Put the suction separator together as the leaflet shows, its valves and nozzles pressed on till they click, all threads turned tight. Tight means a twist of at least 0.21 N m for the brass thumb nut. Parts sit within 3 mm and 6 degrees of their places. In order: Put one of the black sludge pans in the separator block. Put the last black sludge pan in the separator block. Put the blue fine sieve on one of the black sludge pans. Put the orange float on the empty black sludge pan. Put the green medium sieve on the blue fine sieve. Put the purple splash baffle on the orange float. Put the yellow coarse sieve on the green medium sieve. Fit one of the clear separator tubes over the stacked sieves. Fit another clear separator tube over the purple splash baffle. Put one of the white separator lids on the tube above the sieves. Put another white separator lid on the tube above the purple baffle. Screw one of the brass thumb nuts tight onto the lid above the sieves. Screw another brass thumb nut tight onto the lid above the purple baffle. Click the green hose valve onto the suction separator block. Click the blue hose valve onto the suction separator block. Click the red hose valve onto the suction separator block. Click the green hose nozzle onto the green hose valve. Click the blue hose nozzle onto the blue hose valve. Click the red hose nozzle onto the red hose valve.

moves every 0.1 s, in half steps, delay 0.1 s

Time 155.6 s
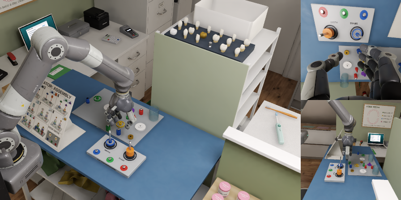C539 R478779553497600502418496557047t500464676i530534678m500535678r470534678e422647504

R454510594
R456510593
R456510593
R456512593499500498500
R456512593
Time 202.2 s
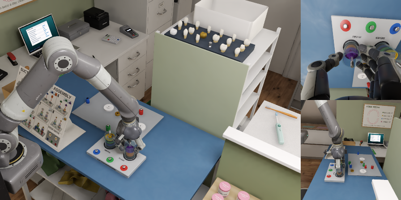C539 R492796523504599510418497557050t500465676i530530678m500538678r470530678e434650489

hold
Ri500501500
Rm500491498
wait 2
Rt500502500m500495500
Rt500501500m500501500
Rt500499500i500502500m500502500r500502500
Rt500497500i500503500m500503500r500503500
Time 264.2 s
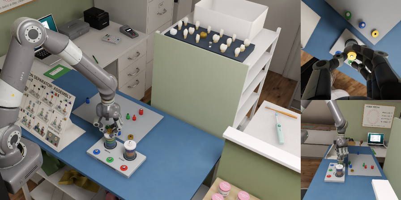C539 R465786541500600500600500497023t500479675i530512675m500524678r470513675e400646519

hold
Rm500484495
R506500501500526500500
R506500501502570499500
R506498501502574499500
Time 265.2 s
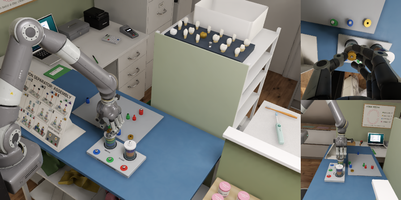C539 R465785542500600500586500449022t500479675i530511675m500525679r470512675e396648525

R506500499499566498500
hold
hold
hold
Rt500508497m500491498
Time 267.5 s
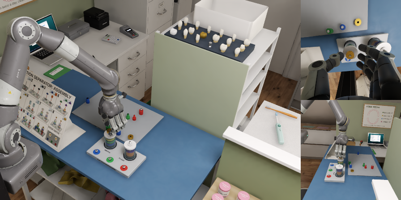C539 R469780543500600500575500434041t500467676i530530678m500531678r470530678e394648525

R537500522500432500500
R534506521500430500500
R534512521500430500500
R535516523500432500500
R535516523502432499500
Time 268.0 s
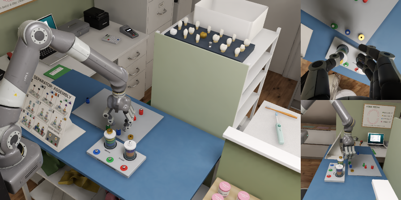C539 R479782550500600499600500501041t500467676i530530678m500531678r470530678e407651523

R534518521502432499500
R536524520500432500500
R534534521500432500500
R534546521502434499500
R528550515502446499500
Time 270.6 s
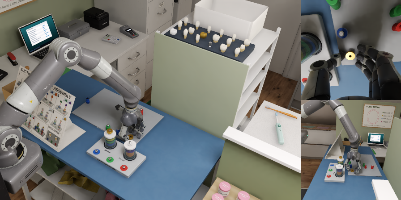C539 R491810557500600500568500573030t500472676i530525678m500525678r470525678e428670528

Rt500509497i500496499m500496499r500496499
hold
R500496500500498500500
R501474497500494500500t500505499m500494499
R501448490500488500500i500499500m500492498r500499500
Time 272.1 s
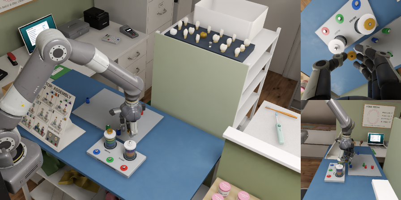C539 R491779534497600503459496591026t500477675i530519677m500526679r470520677e426647497

R502478454503432501500
R502486457503436501500
R501500467503450501500
R501514478503466501500
R501516490i500499500m500491498r500499500
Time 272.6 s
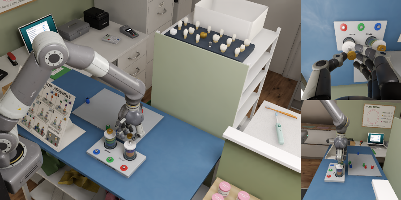C539 R492777524495600504419493558026t500477675i530519677m500526679r470519677e428645488

R501512497500496500500
hold
R499502498
hold
hold
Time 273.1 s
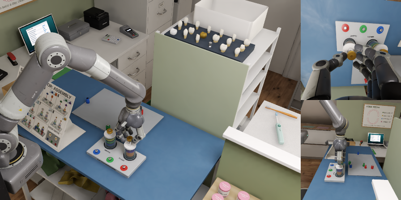C539 R492779524495600504418493557026t500477675i530518677m500526679r470519677e429645488

hold
R502504499501500502500
R503508498503500505500
R503512498
R500514500500500500500
R498510504498500497500
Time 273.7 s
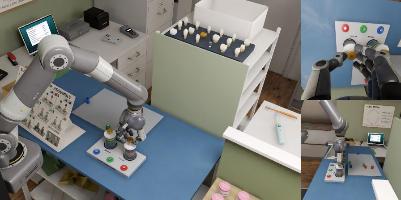C539 R492782523493600505418491557026t500477675i530518677m500526679r470519677e431647487

R498508504496500493500
R497506502496500493500
R496504500496500493500
R497504502496500493500
R498506504497508495500
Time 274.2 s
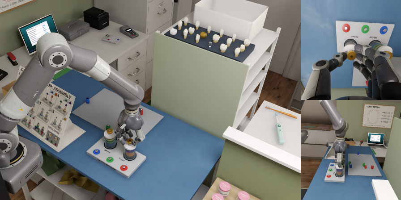C539 R492784524499600501418498557025t500477676i530518677m500526679r470519677e429646490

R497504502498544497500
R498502501499582498500
R498502501498602501500e484502538
R498502501498606501500
R497500502500604500500t500507498r500499500
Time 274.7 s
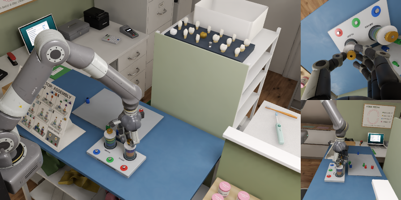C539 R492784524500600500476500597025t500476676i530518677m500524678r470519677e425647498

R497500502500604500500
R497500502500606500500t500508498
R498502504500604500500
R498500504500604500500
R499500503500604500500
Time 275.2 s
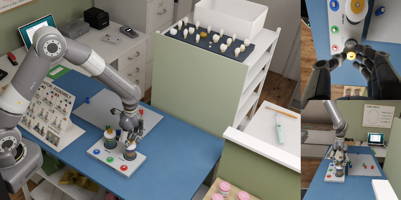C539 R491784523500600500568500573025t500476676i530518677m500524678r470518677e421648506

R500502504502604499500
R500500504502606499500e481514542
R502500503500606500500
R502502503500604500500
R502500503500604500500
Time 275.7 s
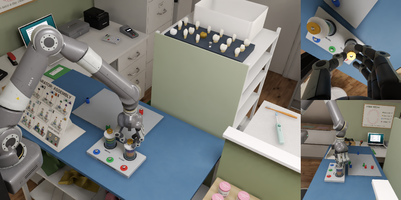C539 R491784524500600500598500482024t500476676i530518677m500524678r470518677e416651517

R503500501500606500500
R503500501500604500500
R503502501500604500500
R502502499500604500500
R502500499499604498500i500499500m500492498r500499500
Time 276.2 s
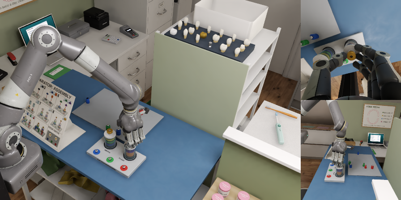C539 R491784524500600500547500412024t500477676i530518677m500524678r470518677e412656526

R502500499499604498500
R501502497500604500500e480544552
R501502497500604500500
R501500497500604500500
R499500498500604500500
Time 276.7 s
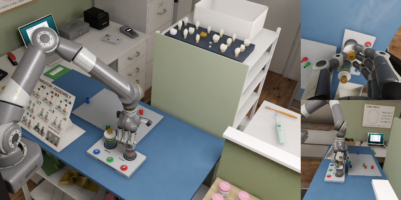C539 R491784524500600500443500418024t500477676i530517677m500524678r470517677e406669541

R499502498500604500500
R499502498500602500500m500493498
R499502498501596502500r500501500
R500500500501560502500
R498500501500520500500
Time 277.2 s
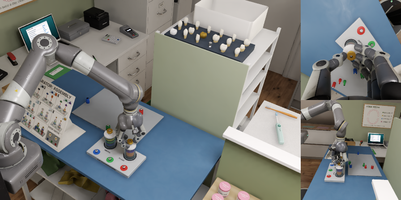C539 R492784524500600500401500489024t500477676i530517677m500524678r470517677e403681550

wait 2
Rt500503499m500496499
Rt500499500m500499500
Rt500498500i500502500m500502500r500502500
Rt500498500i500503500m500503500r500503500
R500502500t500497500i500505500m500504500r500505500
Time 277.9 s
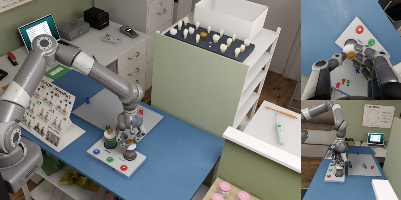C539 R491784524500600500400500490027t500474676i530519677m500525679r470519677e402681551

Rt500495500i500507501m500504500r500506501
Ri500506501m500501500r500506501
Ri500505501r500505501
Rt500499499
hold
R499500498500476500500i500501500
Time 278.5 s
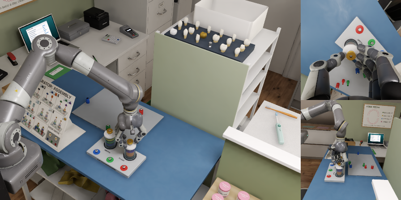C539 R491785524500600500401500490034t500470676i530526678m500528679r470527678e402682551

R499500498500432500500
R499498498500404500500
R502498499500396500500
R500500500500394500500
R500500500500394500500
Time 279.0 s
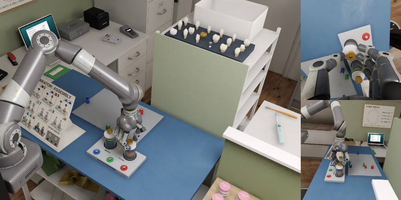C539 R491785524500600500434500425034t500470676i530527678m500528679r470527678e406669541

R500498500500394500500
R500498500500394500500
R500498500500394500500
R498500501500394500500
R500500500500394500500
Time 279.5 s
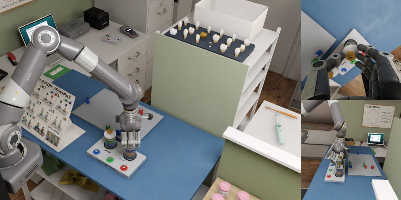C539 R491784524500600500529500404034t500470676i530527678m500528679r470527678e411657528

R500500500500396500500
R500498500500396500500
R500498500500394500500
R500500500500394500500
R500500500500394500500
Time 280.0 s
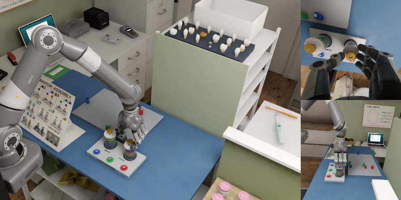C539 R492784524500600500597500475034t500470676i530527678m500528679r470527678e417651516

R500500500500394500500e515488467
R499498498500396500500
R497500499500396500500
R500500500500394500500
R500500500498394501500
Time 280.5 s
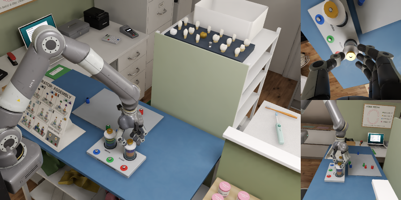C539 R491784524501600500573499569034t500470676i530527678m500528679r470527678e421648506

R500500500498394501500
R500500500500394500500
R502498499501396502500
R500498500501396502500
R500500500500394500500
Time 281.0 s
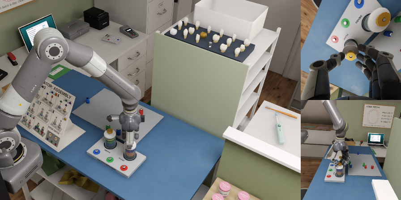C539 R492784524500600500480500598034t500470676i530527678m500528679r470527678e426646497

R500502500500394500500
R500500500500396500500
R500500500500396500500
R500500500500394500500e510502475
R500500500500418500500
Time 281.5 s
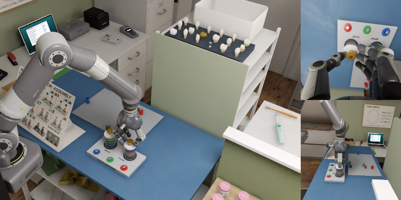C539 R492784524500600500410500543034t500470676i530527678m500528679r470527678e429646490

R498500501500462500500
hold
hold
hold
Rt500504500i500495500m500494499r500495500
hold
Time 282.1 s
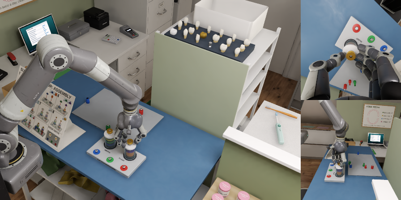C539 R491784524500600500400500507034t500470676i530527678m500528679r470527678e430647487

Rt500504500m500494499
Rt500504500i500497500m500499500r500497500
Rt500499500i500501500r500501500
Rt500502500i500499500m500498500r500499500
Rt500505498i500498499m500496499r500498499
Rt500508498i500496499m500495499r500496499
R500500500500524500500
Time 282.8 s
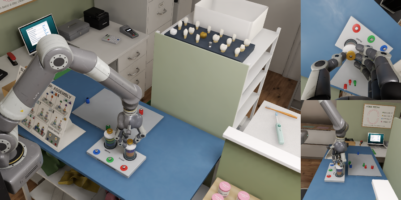C539 R491784524500600500400500508024t500475675i530521677m500523678r470520677e430647487

R500500500500568500500t500507498i500497499m500494498r500497499
R500500500500596500500m500493498
R500500500500604500500i500498500r500498500
R498500501500606500500
R498500501500606500500
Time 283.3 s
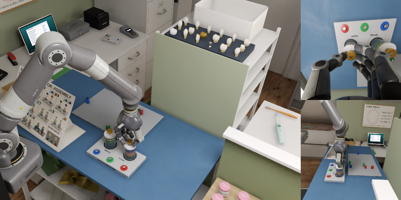C539 R492785524500600500439500580024t500476675i530517677m500523678r470517677e427647494

R498500501500606500500t500507498i500499500m500493498r500499500
R498500501500606500500
R498500501500606500500
R498500501500606500500e482504539
R499500503500606500500m500492498
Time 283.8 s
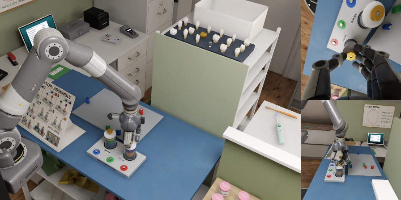C539 R491785524500600500526500596023t500476675i530517677m500523678r470516677e424647500

R499500503500606500500
R501500502500606500500
R501500502500606500500
R501500502500606500500m500493498
R501500502500606500500
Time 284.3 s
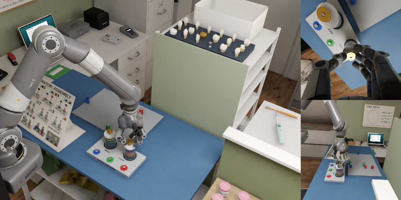C539 R491785524500600500598500518023t500476675i530517677m500523678r470516677e418650512

R501500502500606500500
R501500502500606500500
R501500502500606500500e479524550
R503500501500606500500
R503500501500606500500t500506498
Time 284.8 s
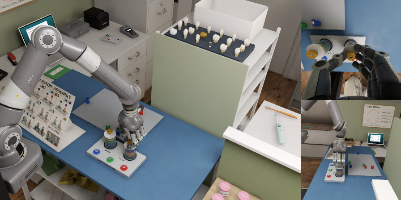C539 R491785524500600500574500433023t500476675i530517677m500523678r470516677e414653522

R502500499500606500500
R502500499500606500500
R502500499498604501500
R502500499498604501500
R502500499500606500500
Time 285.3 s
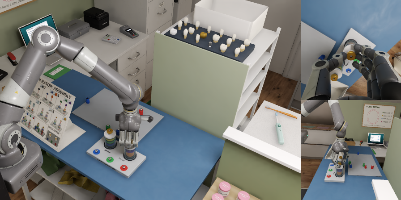C539 R491785524500600500472500404024t500476675i530517677m500523678r470516677e408665537

R500500500500606500500
R501502497500606500500
R501502497500606500500
R499500498500606500500
R499500498500582500500
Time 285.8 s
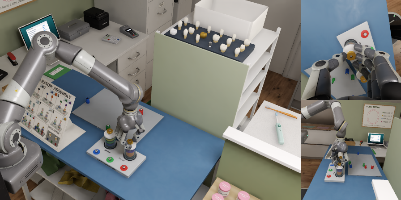C539 R492785524500600500407500464024t500477675i530517677m500523679r470516677e404675547

R500500500500538500500
hold
R499500498500500500500
hold
Rt500503499m500496499
Rt500501500m500500501
Rt500498500i500502500m500502500r500502500
Rt500497500i500503500m500503500r500503500
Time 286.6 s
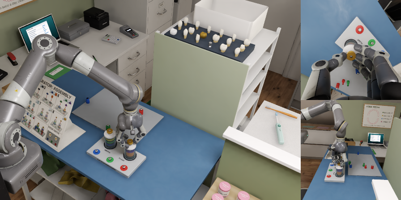C539 R492785524500600500401500490026t500475676i530517677m500524679r470517677e403681550

Rt500496500i500505500m500504499r500505500
Rt500496500i500505500r500505500
Ri500506501r500506501
Ri500505501r500506501
R500500500500476500500i500504501
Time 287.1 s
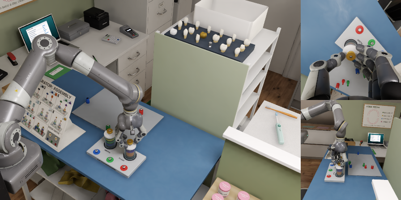C539 R491785524500600500401500490034t500471676i530523677m500528678r470523677e403681550

R500500500500432500500i500503500m500499500
R500500500500404500500i500502500r500502500
R500498500500394500500
R500498500500394500500
R500498500500394500500
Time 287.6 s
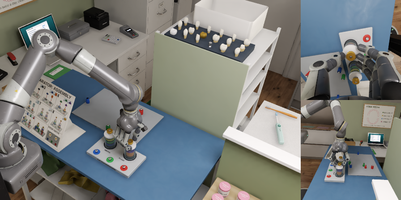C539 R491785524500600500442500419033t500471676i530527678m500527678r470527678e406668541

R500500500500394500500
R500500500500394500500
R500498500500394500500e515466460
R500498500500394500500
R500500500500396500500
